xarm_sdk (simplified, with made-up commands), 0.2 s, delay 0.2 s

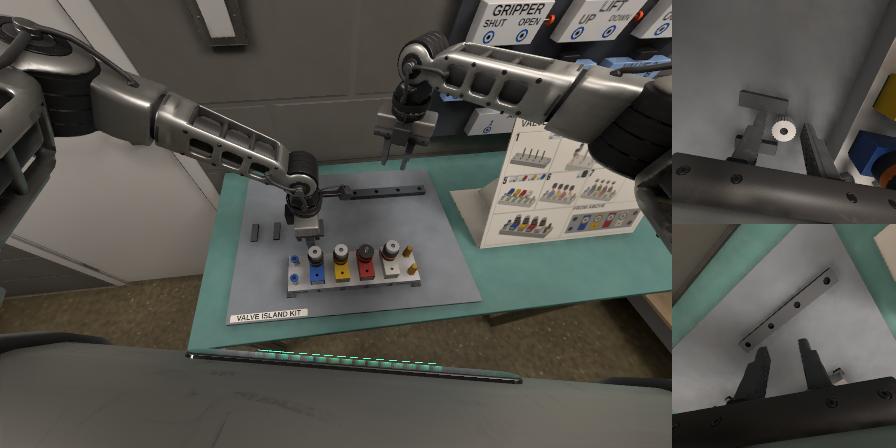R 530 -106 964, 0 0 -100, -30 -95 0, 34. L 382 84 847, 0 0 -100, -99 -15 0, 41. Base. Head 4 57. Camera 110 5 1330, 54 4 -84, 7 -100 0
right.set_servo_cartesian([530.1, -105.6, 963.8, 179.9, 0.1, -17.5])
right.set_gripper_position(266)
left.set_servo_cartesian([382.4, 84.3, 846.6, -180.0, 0.1, -81.4])
left.set_gripper_position(319)
base.move(0.0, 0.0, 0.0)
head.move(3.8, 57.2)

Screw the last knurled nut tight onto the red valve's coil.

right.set_servo_cartesian([529.9, -105.5, 963.9, 179.9, 0.1, -17.5])
left.set_servo_cartesian([382.3, 84.4, 850.0, -179.9, 0.1, -81.4])
left.set_gripper_position(10)
base.move(-0.1, 0.0, 0.0)
